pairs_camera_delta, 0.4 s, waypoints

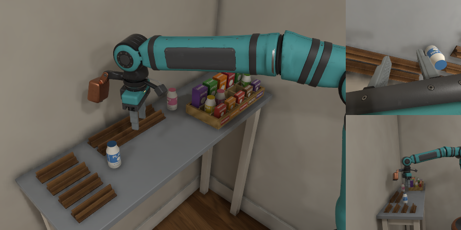R -105 16 933, 0 81 59, -26 57 -78, 50. Camera 685, 0 -81 -58

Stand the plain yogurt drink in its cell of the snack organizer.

position x=-79 y=+51 z=-43 rotation rx=-0.3 ry=+0.3 rz=+0.4
